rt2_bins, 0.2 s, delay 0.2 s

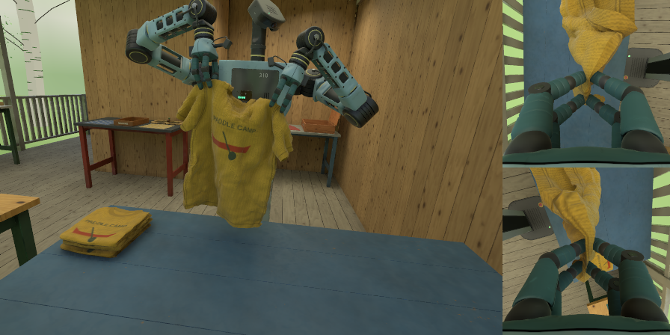R 412 -122 529, 20 11 -97, 96 -23 16, 0, tips 18 -2 130, 19 11 131, -19 2 130, -19 -10 132. L 419 106 476, 21 -37 -91, -98 -8 -19, 0, tips 20 9 128, 19 -7 127, -19 -8 128, -19 6 127. Base. Camera 1280 122 533, -95 -9 -29, -12 99 6

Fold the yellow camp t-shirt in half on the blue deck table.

0 125 127 126 128 126 139 255 128 128 128 128 128 128 128 128 128 128 128 128 125 130 139 143 128 128 255 128 128 128 128 128 128 128 128 128 128 128 128 128 128 128
